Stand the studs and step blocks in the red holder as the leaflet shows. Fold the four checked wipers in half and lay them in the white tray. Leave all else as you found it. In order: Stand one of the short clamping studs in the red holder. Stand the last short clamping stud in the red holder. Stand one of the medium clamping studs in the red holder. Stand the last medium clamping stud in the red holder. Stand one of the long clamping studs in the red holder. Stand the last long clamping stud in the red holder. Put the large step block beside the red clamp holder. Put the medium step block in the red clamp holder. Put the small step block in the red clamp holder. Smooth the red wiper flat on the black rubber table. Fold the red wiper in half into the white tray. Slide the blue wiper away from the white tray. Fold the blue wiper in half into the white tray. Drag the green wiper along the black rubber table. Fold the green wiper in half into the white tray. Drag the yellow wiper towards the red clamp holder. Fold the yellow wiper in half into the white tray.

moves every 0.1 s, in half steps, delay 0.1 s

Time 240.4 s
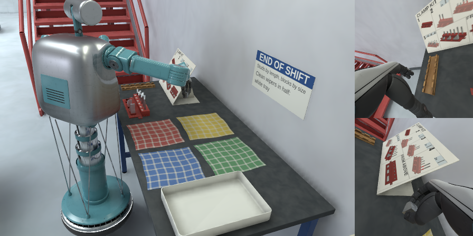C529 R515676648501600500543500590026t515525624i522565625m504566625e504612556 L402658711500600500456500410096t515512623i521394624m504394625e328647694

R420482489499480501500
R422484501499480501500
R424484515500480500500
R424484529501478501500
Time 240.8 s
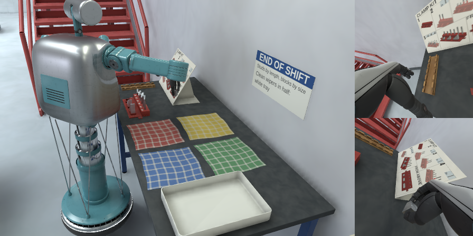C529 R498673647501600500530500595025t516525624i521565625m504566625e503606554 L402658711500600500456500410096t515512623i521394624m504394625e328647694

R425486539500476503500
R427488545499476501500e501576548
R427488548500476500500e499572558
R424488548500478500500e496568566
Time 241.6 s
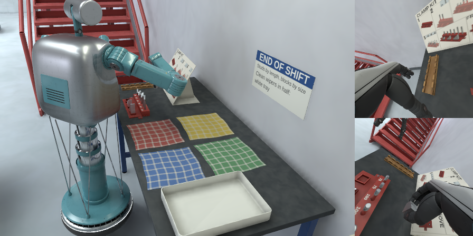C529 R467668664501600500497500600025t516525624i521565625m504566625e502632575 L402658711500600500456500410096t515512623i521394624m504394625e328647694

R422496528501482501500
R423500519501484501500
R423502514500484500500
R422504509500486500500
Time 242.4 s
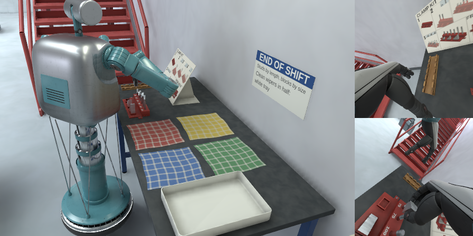C529 R434669672501600500474500597025t515525624i521565625m504566625e491646600 L402658711500600500456500410096t515512623i521394624m504394625e328647694

R443518506501490501500
R457528504499492501500
R469538501t500516496
R483546499500498500500
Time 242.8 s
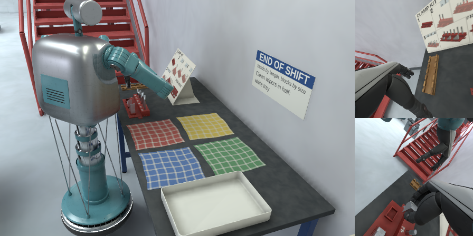C529 R423674673500600500468500595025t515525624i521565625m504566625e484651606 L402658711500600500456500410096t515512623i521394624m504394625e328647694

R493550498
R497550500
R497548500
R499542499
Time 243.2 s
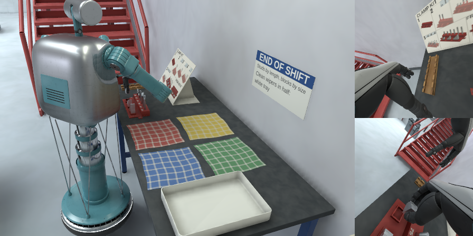C529 R421684673500600500468500595025t514525624i521565625m504566625e482655603 L402658711500600500456500410096t515512623i521394624m504394625e328647694

R499536499
R499530499
R500524500
R500520500
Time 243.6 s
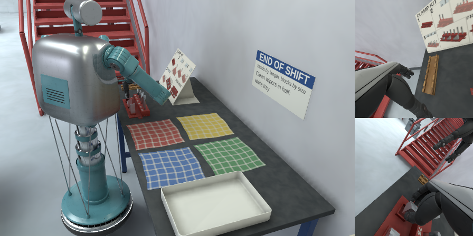C529 R421692672500600500468500595025t514525624i521565625m504566625e481657600 L402658711500600500456500410096t515512623i521394624m504394625e328647694

R500514500
R500508500
R500504500
R500502500
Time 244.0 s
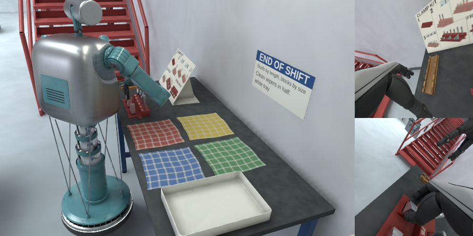C529 R421695672500600500468500595025t514525624i521565625m504566625e480658599 L402658711500600500456500410096t515512623i521394624m504394625e328647694

hold
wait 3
R499500501
hold
R500502503
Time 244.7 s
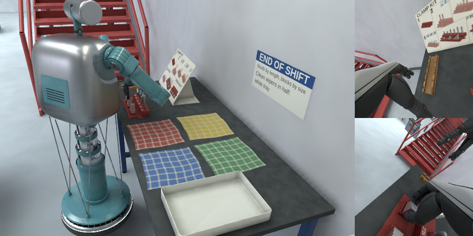C529 R421695673500600500468500595025t514525624i521565625m504566625e480658599 L402658711500600500456500410096t515512623i521394624m504394625e328647694

R500502503
R499504501
R499504499
R500506500
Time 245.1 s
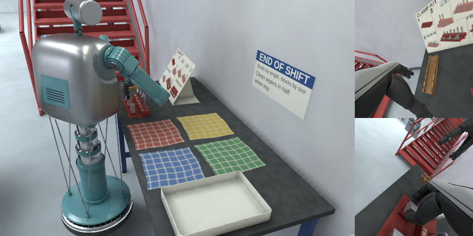C529 R421696673500600500468500595025t514525624i521565625m504566625e480658599 L402658711500600500456500410096t515512623i521394624m504394625e328647694

R500506500
R500500500
hold
hold
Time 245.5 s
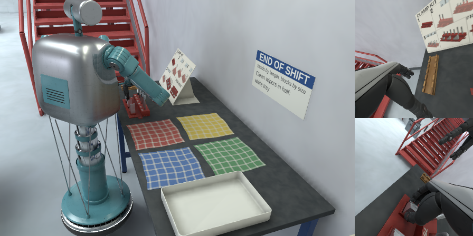C529 R421696673500600500468500595025t514525624i521565625m504566625e479658599 L402658711500600500456500410096t515512623i521394624m504394625e328647694

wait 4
R500500500500502500500
R500498500499502501500
R500498500498502504500
R501498501497502506500
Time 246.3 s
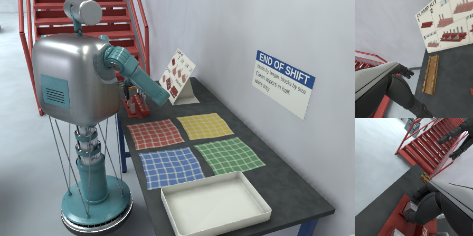C529 R421696673500600499468501595025t514525624i521565625m504566625e479658599 L402658711500600500456500410096t515512623i521394624m504394625e328647694

R501498501495502507500
R501498501497502506500t503516496
R500500500497502503500
R500502500
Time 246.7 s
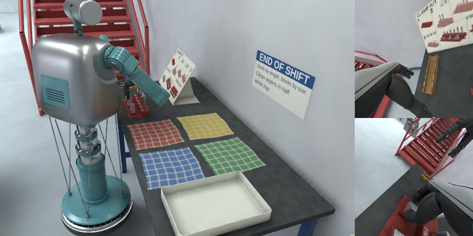C529 R421696673496600497470502595025t514525624i521565625m504566625e480658599 L402658711500600500456500410096t515512623i521394624m504394625e328647694

R500502500
R500504500
R499504499
R499504499
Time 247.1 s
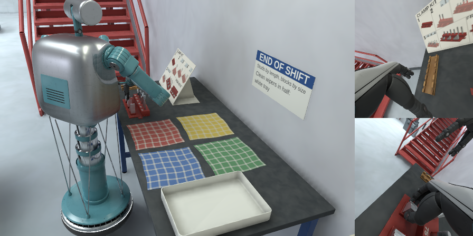C529 R421697673496600496470502595026t515525624i521565625m504566625e480658599 L402658711500600500456500410096t515512623i521394624m504394625e328647694

R500504500
hold
hold
R500502500t501511498i500493499m500497499
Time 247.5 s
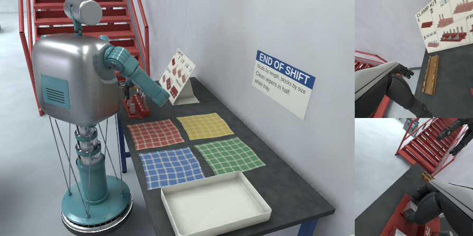C529 R421697673496600496470502595025t515525624i521565625m504566625e479659598 L402658711500600500456500410096t515512623i521394624m504394625e328647694

Rt500503500i500498500m500499500
Rt500499500i500501500m500501500
Rm500502500
Rt500499499i500502499m500503500
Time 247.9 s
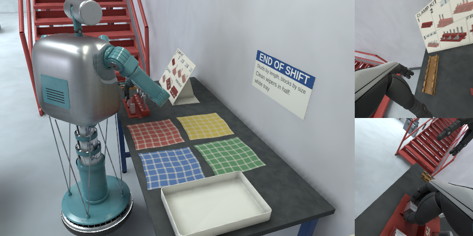C529 R421697673496600497470502595027t515524625i521566626m504566625e479659598 L402658711500600500456500410096t515512623i521394624m504394625e328647694

Rt500498500i500503500m500504501
Rt500495500i500507500m500508501
Rm500509501
Rt500498500m500509501
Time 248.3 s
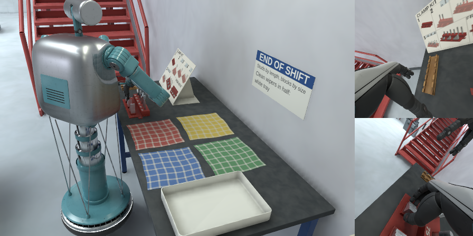C529 R421697673496600496470502595033t515521624i521570625m504568624e479659598 L402658711500600500456500410096t515512623i521394624m504394625e328647694

R500500500m500502500
Rm500499500
hold
hold
R500496500i500501500
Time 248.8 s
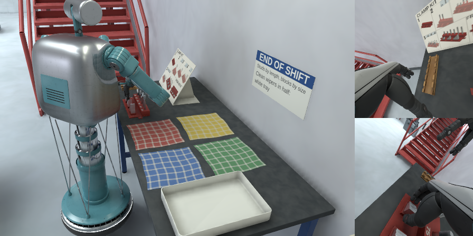C529 R421698673496600496470502595040t515519624i521574625m504574625e479659598 L402658711500600500456500410096t515512623i521394624m504394625e328647694

R500490500t500498500i500503500m500502500
R500480500m500503500
R500472500t500498500
R500460500501498499500t500495500i500505500m500505500
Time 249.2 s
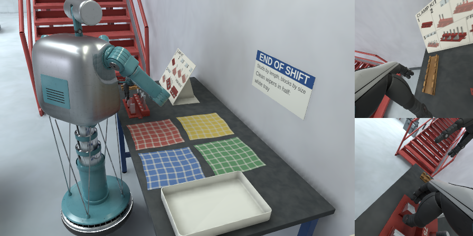C529 R421695673496600496470502595044t515518624i521576625m504577625e480658599 L402658711500600500456500410096t515512623i521394624m504394625e328647694

R500450500503498497500t500497500i500502500m500502500
R500444500504498496500t500494500i500506500m500505500
R499444499503498494500i500504500
R499456499503498494500
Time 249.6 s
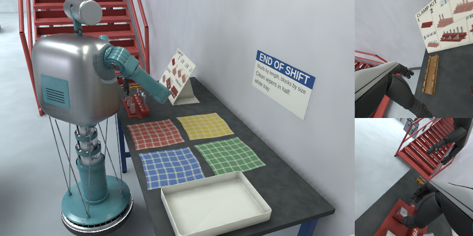C529 R421684673498600499469500595053t515513624i521581625m504581625e481656602 L402658711500600500456500410096t515512623i521394624m504394625e328647694

R499470501
R500486500
R500494500500498500500
R500500500
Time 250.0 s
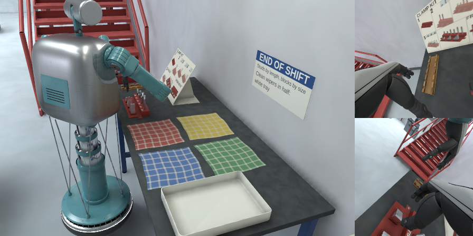C529 R421679673500600500468500595057t515511624i521583625m504583625e481654605 L402658711500600500456500410096t515512623i521394624m504394625e328647694

hold
hold
R500494500500504500500t500501500i500499500m500499500 L499500499t500499500
R500486500500508500500t500502500i500497500m500498500 L496500496t500493502i500504501m500503500
R500472500500514500500t501505500i500498500m500499500 L493502493t500499501i500502501m500502500
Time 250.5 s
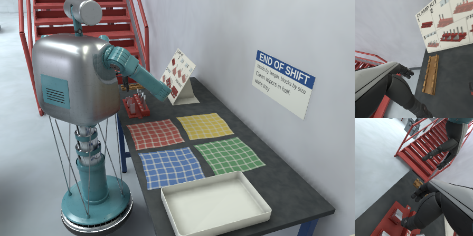C529 R421678673500600500469500595057t515511624i521583625m504583625e481654605 L402658711500600500456500410096t515512623i521394624m504394625e328647694

R500462500500520500500t500502500i500498500m500498500 L492502488t500495501i500506501m500507500
R506456500500526500500t500503500i500498500 L489502485t500495500i500506500m500510500
R513458502500528500500t500506500i500495500m500497500 L488502484t500492500i500508500m500512500
R521466502500530500500t500501500i500499500m500499500 L487502482t500490500i500504500m500505500
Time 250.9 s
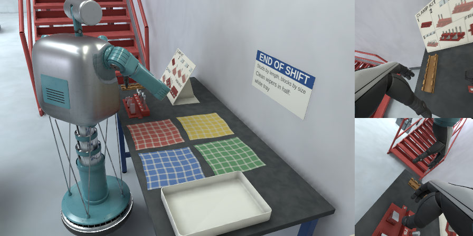C529 R421671673500600500482500598051t515514624i521580625m504581625e479654609 L401659709500600500456500410091t515507624i521401626m504401625e327648694

R527474503500532500500 L487502482i500506500m500505500
R532482503500532500500i500501500m500499500 L488502484i500505500m500505500
R537486504499530499500 L489502483t500497498i500507500m500508500
R538486503499530499500 L488502481t500492499m500505500
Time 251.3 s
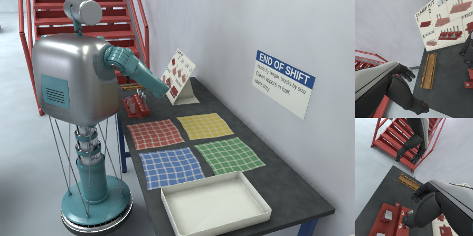C529 R427665673499600500504500600049t515516624i521579625m504579625e478653612 L398659705500600500456500410072t516496625i521409625m504409625e325649693

R537486504501530499500t500501500i500499500 L487502482t500494500i500507500m500507500
R535486503501530499500e505492506 L486502485t500495500i500510500e487498501
R535488503500530500500 L488502484t500495500i500505500m500505500e486494505
R532488503500528500500 L489502485i500505500m500505500e487492507
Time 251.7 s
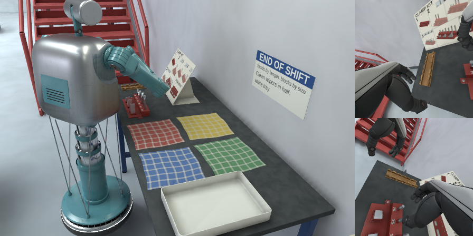C529 R434662674500600500526500597048t515516624i521578625m504578625e479652613 L395659702500600500456500410058t516490624i521417625m504417625e323650692

R528490501499522499500 L491502487t500496500e490492507
R521492502499516499500e510486507 L492502491t500497500i500503500m500501500e491490508
R513496502500512500500e515482505 L495500494t500490499i500507499m500503499e491488508
R507498502 Lt500499500i500501500m500501500
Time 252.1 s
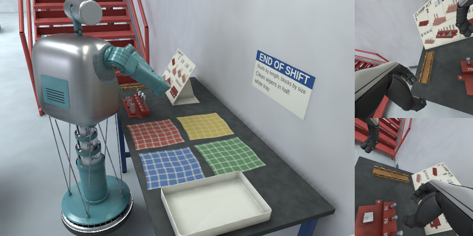C529 R440660675500600500542500591047t515516625i521578625m504578625e480650615 L393660699500600500456500410049t516485624i521422625m504422625e321648694

R503500500 Li500499500
hold
hold
hold
B499499497
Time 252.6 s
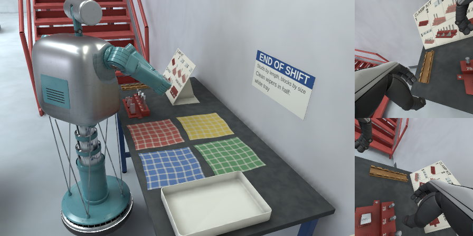C529 R441660675500600500544500590047t515516624i521578625m504578625e481649615 L393660699500600500456500410046t515484624i521423625m504422625e320647694

B497496490
L501500499 B494492479
B491488467
B488484456
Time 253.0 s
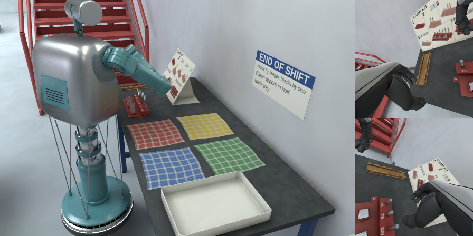C529 R446660669500600500548500588047t515516624i521578625m504578625e482649610 L399660695500600500452500412046t515484624i521423625m504422625e324647694

B485481447
B482478440
B480476433
B479474427
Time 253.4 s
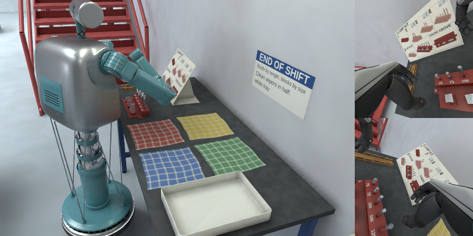C529 R462660646500600500562500578047t515516624i521578625m504578625e488649583 L420660679500600500438500421046t515484624i521423625m504422625e345647691

B478473424
B477473423
B477473422
B477473424
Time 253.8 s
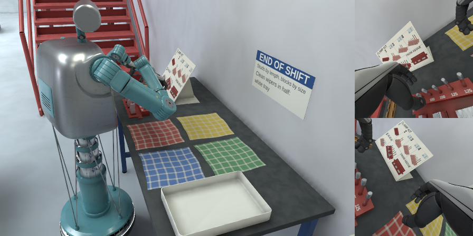C529 R478660604500600500580500560047t515516624i521578625m504578625e486649533 L446660648500600500420500440046t515484624i521423625m504422625e380647677

B478474427
B480476432
B483479439
B485482447
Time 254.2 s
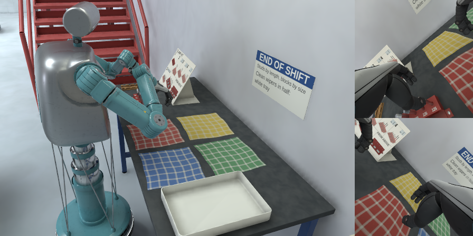C529 R483660573500600501590500544047t515516624i521578625m504578625e479649505 L459660621500600500410500456046t515484624i521423625m504422625e397647664

B487484456
B490487466
B494492477
B497496489
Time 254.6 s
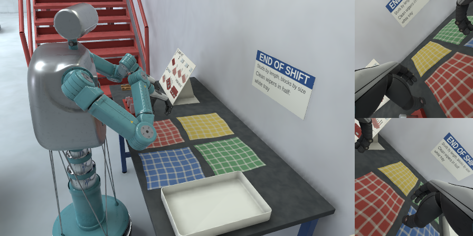C529 R483660552500600501595500532047t515516624i521578625m504578625e469649483 L465660603500600500405500468046t515484624i521423625m504422625e410647652

hold
hold
hold
hold
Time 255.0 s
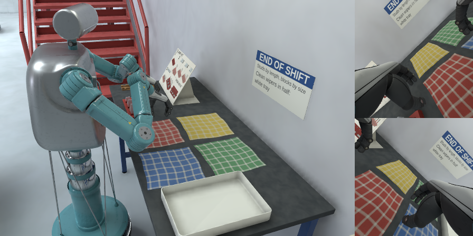C529 R483660550500600500595500531047t515516625i521578625m504578625e467649480 L466660602500600500405500469046t515484624i521423625m504422625e412647650

R500508500 L500508500
R500520500 L500520500
R500536500 L497536500
R500550500500498500500 L497550500
R500564500 L497564500501498499500
